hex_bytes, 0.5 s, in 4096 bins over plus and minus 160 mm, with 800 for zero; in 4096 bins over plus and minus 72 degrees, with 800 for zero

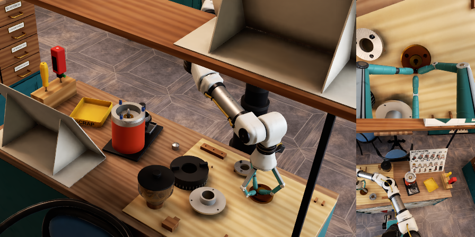R 327 1136 1164, 0 100 0, 16 0 -99, 13, tips 0 -13 167, 11 6 167, -11 7 167. Base. Camera 1991, 4 58 81, 100 -6 0

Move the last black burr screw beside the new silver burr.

80580989B800800800EC4800800800800800800800800800800800800
